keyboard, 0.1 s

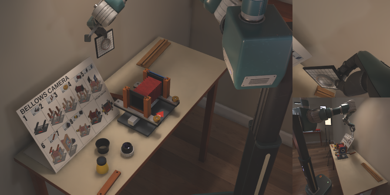R -177 909 1394, 31 86 39, -76 -2 64, 0, tips 15 38 124, 23 53 126, 6 53 125, -10 43 56, -22 41 51. Base. Camera 1293, 0 67 74, 100 0 0

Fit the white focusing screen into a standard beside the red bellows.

> d15 f3 s15 e7
